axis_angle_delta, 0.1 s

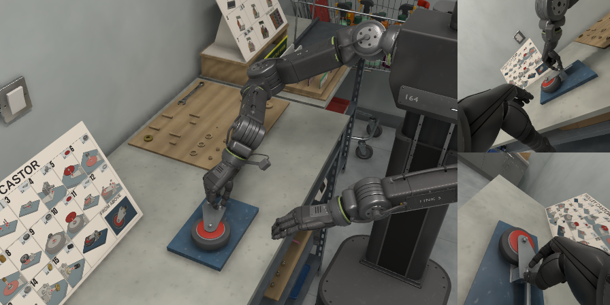R 552 -395 73, 0 0 -100, 92 -39 0, 4, tips 12 28 105, 14 51 105, 6 38 58, -9 34 52, -18 34 46. L 588 -167 117, 12 -27 -96, -41 87 -29, 81, tips 13 10 103, 18 -89 104, 3 -90 105, -11 -90 102, -24 -88 86. Base. Camera 1316 101 938, -68 -41 -61, -52 85 0

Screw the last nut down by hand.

right position: 0.1 0.0 -0.1; rotation: 0.36 0.91 -0.21 0.1; gripper: 0.9; thumb: -0.5 -0.3 0.0; index: 0.5 0.3 0.0; middle: 0.0 0.0 -0.1; ring: 0.0 0.0 0.0; little: 0.0 0.0 -0.1
left position: 0.1 0.0 -0.1
base: 0.0 0.0 0.0
